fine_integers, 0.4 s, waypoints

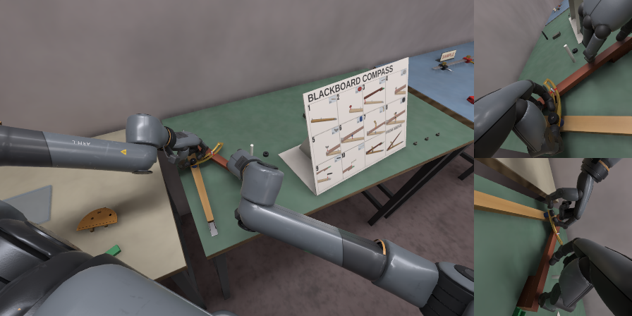R 496 170 49, 53 -13 -84, 36 93 8, 35, tips 17 11 123, 27 82 125, 6 44 75, -13 40 67. L 477 352 33, 1 0 -100, -97 22 -1, 14, tips 17 -24 108, 26 -65 109, 6 -45 65, -13 -42 57. Base. Head 25 49. Camera 118 32 571, 60 28 -75, 42 -91 0
49605,17027,4935,4944,25196,-410,3537,1687,1105,12349,2675,8202,12491,560,4381,7511,-1309,4014,6691,47748,35151,3321,-19540,24528,-75,1390,1744,-2417,10756,2556,-6463,10921,560,-4452,6454,-1347,-4211,5738,0,0,0,4326,8496

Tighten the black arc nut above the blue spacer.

49827,16754,3672,5070,25306,-392,3504,2388,1228,12427,2671,8175,12425,560,4379,7474,-1310,4059,6686,47929,35235,3321,-20335,23981,-34,1722,1746,-2348,10757,2619,-6929,10885,560,-4382,7426,-1323,-3997,6615,2,3,3,4319,8496
